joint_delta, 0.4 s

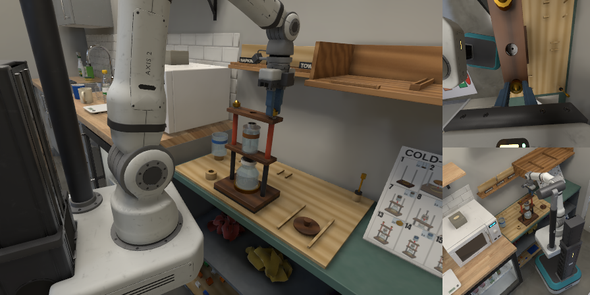R joints -10 2 111 -1 67 -94, 462 70 346, 0 -1 -100, 97 24 0, 26. Torso joints 491. Base. Camera -2 -472 520, 43 81 -40, 89 -46 4

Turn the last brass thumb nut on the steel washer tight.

R501503497502505993496 B500500500
